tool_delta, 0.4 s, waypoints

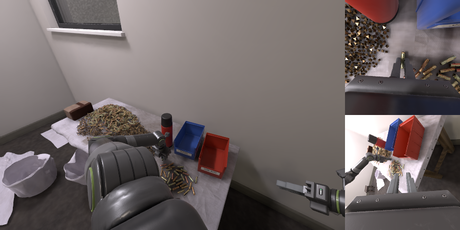R 403 499 262, -56 53 64, 71 71 3, 17. L -59 738 569, 10 98 14, 84 0 -55, 9. Camera 761, 0 57 82, 100 0 0

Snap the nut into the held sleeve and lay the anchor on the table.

R500500500 L499499508500500500511
